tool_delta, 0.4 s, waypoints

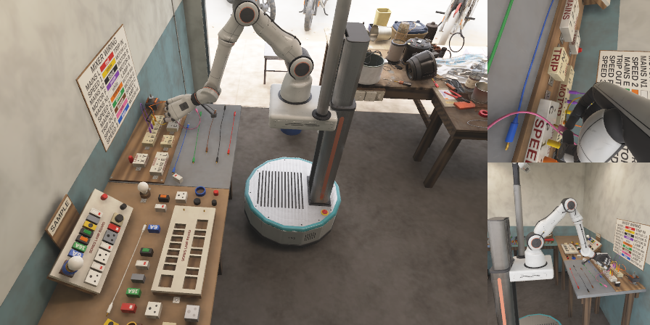R -393 1058 1410, -57 60 56, -70 0 -71, 0, tips 25 53 155, 26 77 157, 9 64 88, -15 61 80, -31 60 72. Base. Camera 1132, 0 71 71, 100 0 0

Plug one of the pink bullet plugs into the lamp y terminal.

R501495505500500500501t501508497i501492496m500500500r500500500l501500500 B500500500
